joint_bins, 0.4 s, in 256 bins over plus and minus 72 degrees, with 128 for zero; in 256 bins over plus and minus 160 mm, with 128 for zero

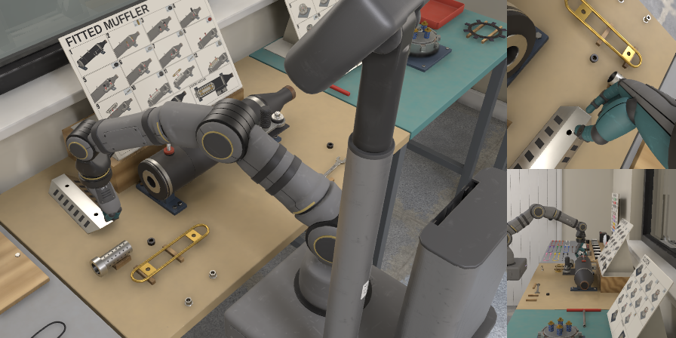R joints -21 46 1 70 -1 64 -147, 557 166 884, 59 -12 -80, -78 14 -60, 14, tips 13 21 104, 13 58 105, 5 37 62. Torso joints 523. Base. Camera -328 648 1828, 51 -55 -66, -74 -68 0

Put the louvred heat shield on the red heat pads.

129 129 129 126 128 130 123 44 128 128 128 128 128 128 128 128 128 128 128 128 128
